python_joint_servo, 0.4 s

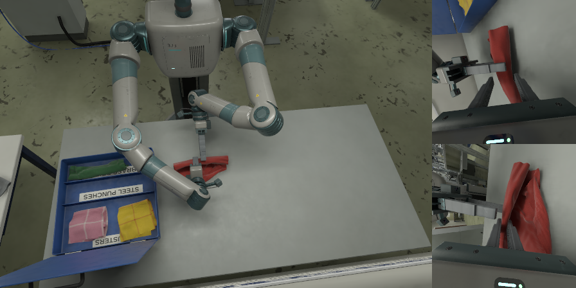R joints 79 5 -101 57 131 -107 -36, 502 -3 930, -82 1 -58, 58 1 -82, 16. L joints 91 6 -122 141 34 -106 50, 484 32 949, 74 0 -67, -67 0 -74, 60. Torso joints 748. Base. Camera 980 -5 2045, -45 8 -89, 11 99 4
right.servo_j([1.380, 0.089, -1.762, 1.002, 2.284, -1.876, -0.625])
right.gripper.move(0.016)
left.servo_j([1.597, 0.110, -2.137, 2.453, 0.592, -1.858, 0.869])
left.gripper.move(0.060)
torso.move(0.748)
base.move(0.000, 0.000, 0.000)

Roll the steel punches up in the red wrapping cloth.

right.servo_j([1.381, 0.090, -1.761, 1.002, 2.285, -1.877, -0.626])
right.gripper.move(0.008)
left.servo_j([1.584, 0.138, -2.175, 2.379, 0.536, -1.778, 0.824])
left.gripper.move(0.054)
